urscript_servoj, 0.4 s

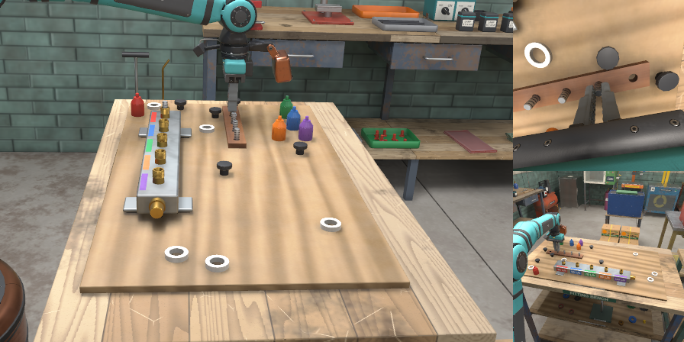R joints -14 17 84 0 78 10, 807 191 51, 0 0 -100, -7 100 0, 11. Camera 788 -1309 525, 5 92 -40, 100 -4 5
servoj([-0.2507, 0.3030, 1.4681, 0.0019, 1.3695, 0.1820])
rq_move(230)

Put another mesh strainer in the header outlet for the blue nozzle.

servoj([-0.2404, 0.2799, 1.4300, 0.0019, 1.4305, 0.1723])
rq_move(234)
